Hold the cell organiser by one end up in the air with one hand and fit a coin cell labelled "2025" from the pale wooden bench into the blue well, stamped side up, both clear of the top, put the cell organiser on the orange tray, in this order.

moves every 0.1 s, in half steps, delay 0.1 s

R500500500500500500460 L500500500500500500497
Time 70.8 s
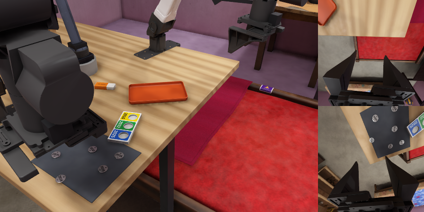C536 R452576329500600502569499572075 L553578435499600499569501572075

R504502502497498497460 L492502486494506497500
R514504506493496493469 L478504463489514494500
R521510510489492488500 L462512440483522488500
R531514515486488486500 L448516422478530485500
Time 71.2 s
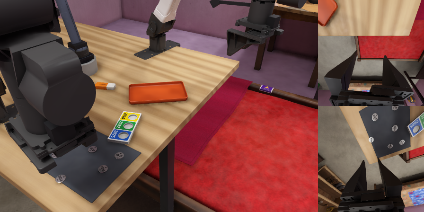C536 R453578329502600500568499573035 L551579431501600496573502569072

R534516515485486484500 L437518416475534485500
R534518515483486483500 L428518419473534487500
R529520516483488483500 L423516424472534488500
R529520516485488484500 L418514431473534489500
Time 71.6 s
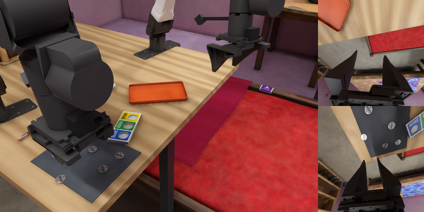C536 R459583333511599493562499578033 L539584415508598480586504551072

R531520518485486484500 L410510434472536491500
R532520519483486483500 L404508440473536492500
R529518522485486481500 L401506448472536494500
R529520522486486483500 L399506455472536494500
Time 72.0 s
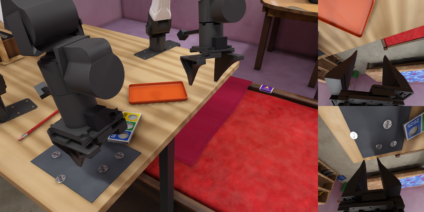C536 R465588337522596486556499583033 L522587402507592462595505531072

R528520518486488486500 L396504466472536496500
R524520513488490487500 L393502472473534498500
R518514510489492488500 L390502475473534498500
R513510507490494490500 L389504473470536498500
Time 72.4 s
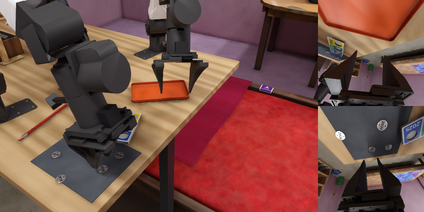C536 R470593340531593482550499586033 L502589395500584446600505508072

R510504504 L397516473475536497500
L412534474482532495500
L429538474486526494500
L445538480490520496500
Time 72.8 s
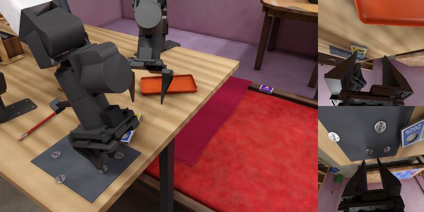C536 R471595342534592481549500587033 L483593389490575435599502487072

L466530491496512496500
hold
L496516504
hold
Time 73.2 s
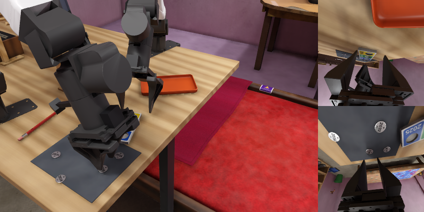C536 R471595342534592481549500587033 L477596387486573433598500480072

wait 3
R497502500494498497500 L487518493493500501496
R493512501 L476522481484498504500
R493514501494498497500 L481524485487498504500
R497510500 L494520494
hold
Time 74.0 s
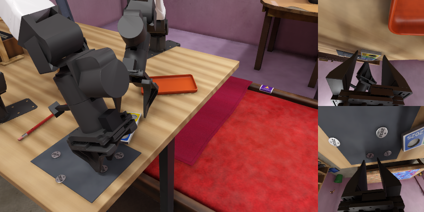C536 R470598342535592481549500587033 L474598384485567427598501480068

R500496497494498497500
hold
hold
hold
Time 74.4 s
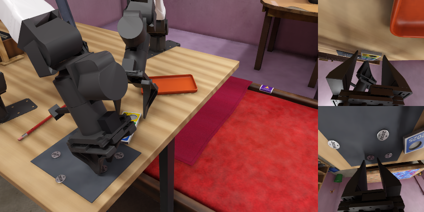C536 R470599342535592480548500588033 L474598384485567427598501481068

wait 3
R503492497
hold
R502494496
R500502497494498500500
R499512499497498503500
R497516500498500504500
R497520500500500506500 L500514500500498500472
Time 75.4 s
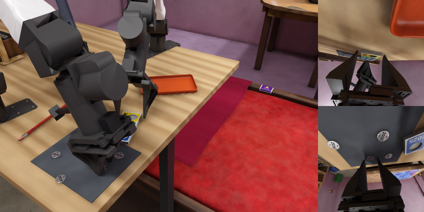C536 R470600343535592480548501588033 L474598384485567427598501481068

R497522500
R497520500
R497520500500500506500
R497522500500500506484
hold
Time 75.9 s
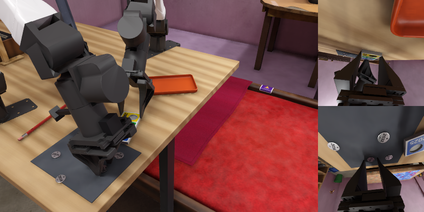C536 R469601343534592480548501588033 L474597384485566426598501481049

R496522498
R494522497500500506496
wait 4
R500486506501496504500 L497484497500498500500
R504450513501494501500 L493456493499494501500
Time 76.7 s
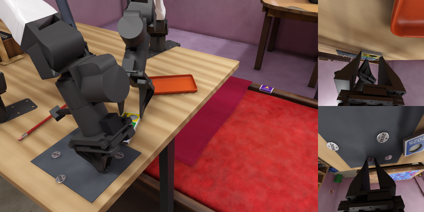C536 R470601343534592481548501588019 L474597384485566426598501481049

R505428517501492499500 L485446487499490501500
R508418520499490493500 L478444480496486501500
R509414521497490491500 L474444475493484501500
R511414523497488491500 L472446474494482503500
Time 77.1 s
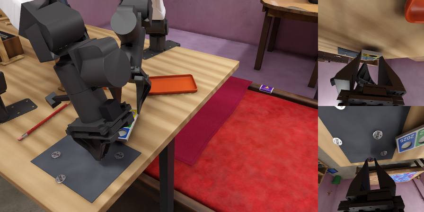C536 R469592346533593484545500589019 L472594383489569428599501485049

R505410526497484494500 L465442472497476503500
R498412530500482497500 L458440471497470503500
R492444535499488499500 L460452475499474501500
R492480535499496499500 L471472484500480500500
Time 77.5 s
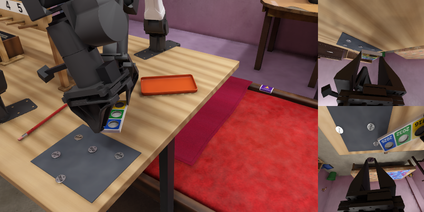C536 R470577350536592485538500593019 L466583379498567426600503500049

R492498527 L485490493
R495500513
hold
hold
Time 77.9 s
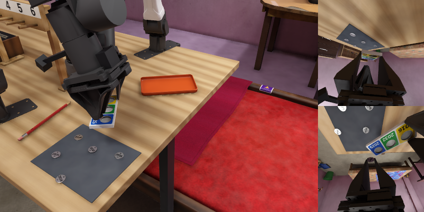C536 R469576354536592486536500593019 L462580378504568427600503508049

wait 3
R501498507 L500498494
R504502513 L502496496
R505506517
R507508519496502496500
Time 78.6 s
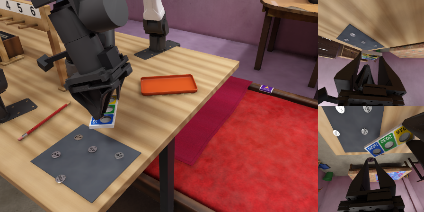C536 R469577356535593487536500593019 L462580378504568427600503508049

R507512521
R505514520497502497500
R504520513499502501500
R503526506500502503500
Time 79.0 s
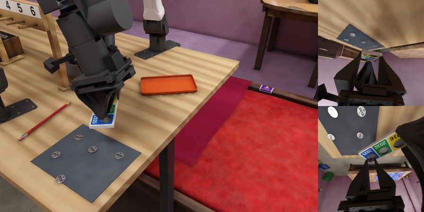C536 R470580361535593486536500593019 L462580378504568427600503508049

R501524501
hold
R500514500
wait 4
R500512500498500504510
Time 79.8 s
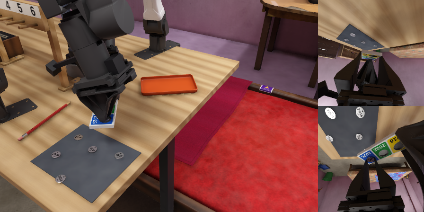C536 R470582361535592486536500593019 L462580378504568427600503508049

R500512500498500504507
hold
R500510500500502503500
hold
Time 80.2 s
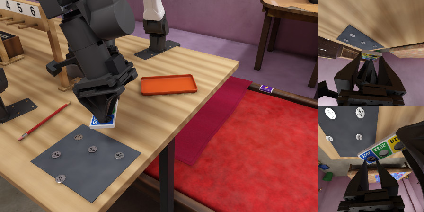C536 R470582361535593486536500593026 L462580378504568427600503508049

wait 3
R500496494501500501500
R502484487 L499494499
R499478465501498501500 L499492523497500500500
R493480440 L507490551497504500500
R472484430 L532494566499522499500
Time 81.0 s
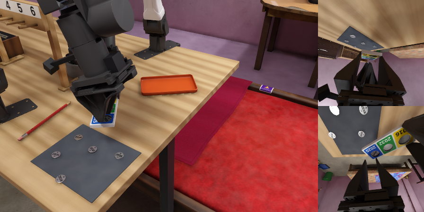C536 R470579356535593486535500594026 L462580381503569427600503507049

R454488434503500503540 L554496562500542497500
R445486439503498500540 L562500557502554496500
R448478442502498496540 L565504557502556496500
R460476455500498494524 L564508555502556496500
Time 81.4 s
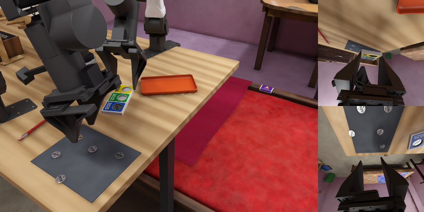C536 R461578343534593487536500593062 L473582393486571431598500480049

R468482472 L564510558502556496500
L565510557503556494500
R493488496 L565510557502556493500
L567508553500556494500
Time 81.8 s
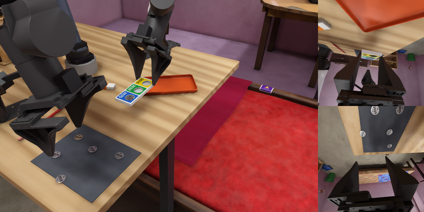C536 R456577337534593487536500593075 L486585404465573442584497445049

L567506547499554496500
L571512540497554497500
L571526537499554499500
L565532540497552500500
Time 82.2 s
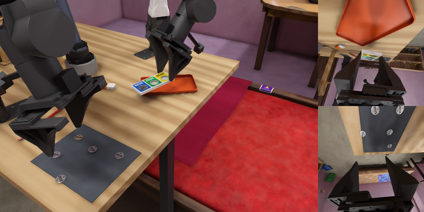C536 R456577337534593487536500593075 L500588414449575458558494419049

L554530540497546503500
L537522531494534506500
L525514520494524506500
L514506509496514504500
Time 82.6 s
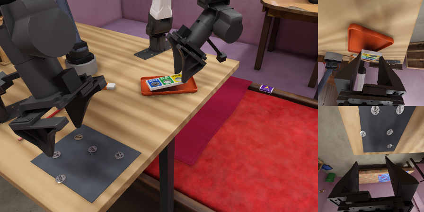C536 R456577337534593487536500593075 L510595422439575473532493406049

hold
L502498496498500504500
hold
L499500499
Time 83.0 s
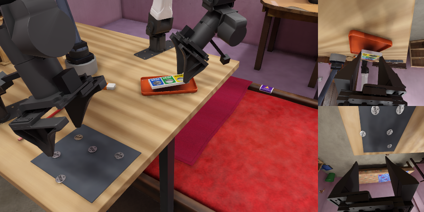C536 R456577337534593487536500593075 L511595423438574475529492404049

L497508511500506500500
L494520525499510499500
L491532531503508500500
L492532524504504502500
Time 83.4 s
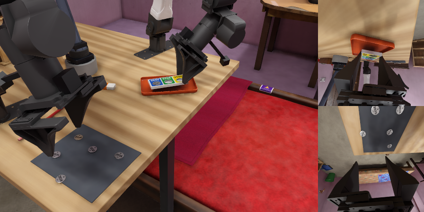C536 R456577337534593487536500593075 L510598425437574477525491403049

L498522510
L500520506
L500516506503502500500
hold
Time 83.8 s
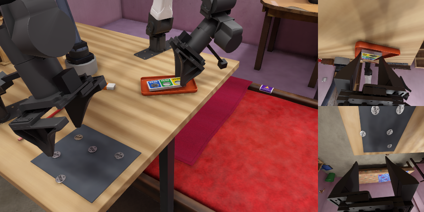C536 R456577337534593487536500593075 L509600427436574478524492403049

hold
L503514506
L503516506501502499510
L503516506501502499507
L503510506
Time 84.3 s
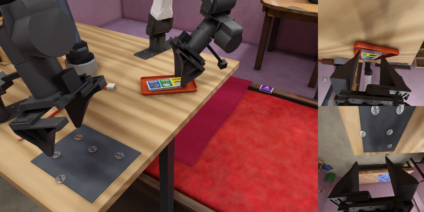C536 R456577337534593487536500593075 L510600427436574478524492403058

L501486501502500496503
L501454499502500493519
L507422496500500483500
L510406493501500475500
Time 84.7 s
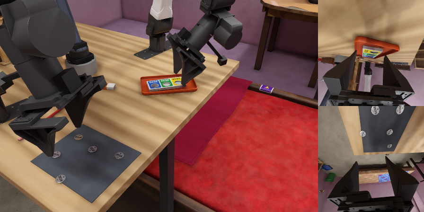C536 R456577337534593487536500593075 L509594427439576480524493403075

L507420496501498475500
L504444499502498482500
L503472503502498490500
hold
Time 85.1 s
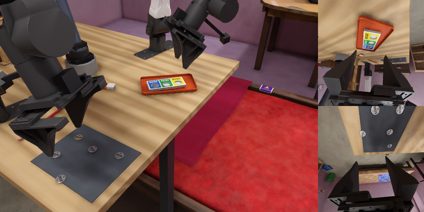C536 R456577337534593487536500593075 L510583426448583480524491403075

hold
hold
hold
hold
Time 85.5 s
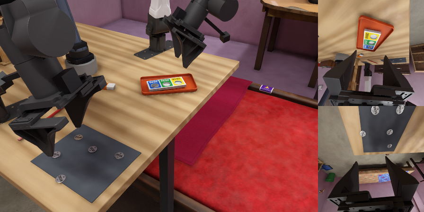C536 R456577337534593487536500593075 L510583427448583480524491403075

hold
hold
hold
hold
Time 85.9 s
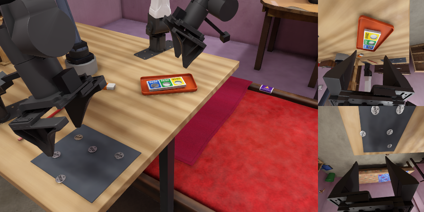C536 R456577337534593487536500593075 L510583427448583480524491403075

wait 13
R500488503
hold
R499488501
done
